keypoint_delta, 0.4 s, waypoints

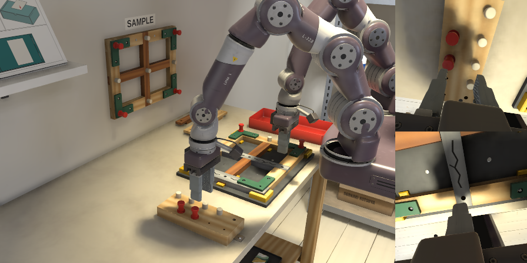R 278 561 1146, -1 100 0, 56 1 83, 0. L 20 560 888, 0 100 -1, 57 0 82, 41. Base. Camera 647, 1 40 91, 100 -2 0

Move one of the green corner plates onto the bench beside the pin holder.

R500500500 L609512610502501501502501501 B500500500
